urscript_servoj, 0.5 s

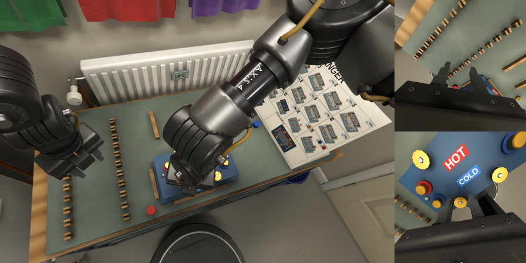R joints 96 -9 -124 110 -56 -6 -129, 369 1 102, 0 0 -100, -44 -90 0, 36. L joints 105 27 -130 111 -55 2 -156, 482 230 154, 0 0 -100, 57 -82 0, 46. Torso joints 817. Base. Camera 267 73 638, 42 -25 -87, -32 -94 12
servoj([1.6699, -0.1539, -2.1584, 1.9129, -0.9706, -0.0984, -2.2504]) # right
rq_move(171) # right
servoj([1.8320, 0.4683, -2.2636, 1.9333, -0.9597, 0.0293, -2.7164]) # left
rq_move(149) # left
set_torso([0.817])
set_base([0.000, 0.000, 0.0000])

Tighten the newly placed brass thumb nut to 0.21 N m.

servoj([1.6641, -0.1485, -2.1476, 1.9149, -0.9834, -0.1022, -2.4832]) # right
rq_move(255) # right
servoj([1.8340, 0.4684, -2.2629, 1.9340, -0.9610, 0.0314, -2.7157]) # left
set_torso([0.816])
set_base([0.000, 0.000, 0.0002])
